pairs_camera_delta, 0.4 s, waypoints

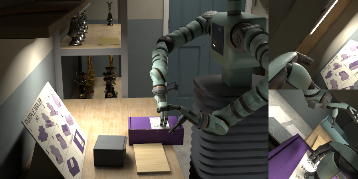R 124 137 1443, -1 95 31, 2 31 -95, 29, tips 8 20 104, 18 62 105, 3 61 105. L 111 115 1210, -89 45 0, 42 84 33, 81, tips 12 10 103, 18 -89 104, 4 -90 105. Base. Camera 1452, 0 -95 -30

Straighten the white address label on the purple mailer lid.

R: position x=+9 y=-9 z=+31 rotation rx=-0.3 ry=-0.1 rz=-0.4 grip=+1 thumb thumb_x=+8 thumb_y=-1 thumb_z=+1 index index_x=-1 index_y=+0 index_z=+1 middle middle_x=+0 middle_y=+1 middle_z=+1 | L: position x=+0 y=+1 z=+0 rotation rx=+0.0 ry=-0.1 rz=+0.1 thumb thumb_x=+0 thumb_y=+0 thumb_z=+0 index index_x=+0 index_y=+0 index_z=+0 middle middle_x=+0 middle_y=+0 middle_z=+0 | base forward=+0 left=+0 turn_left=+0.0
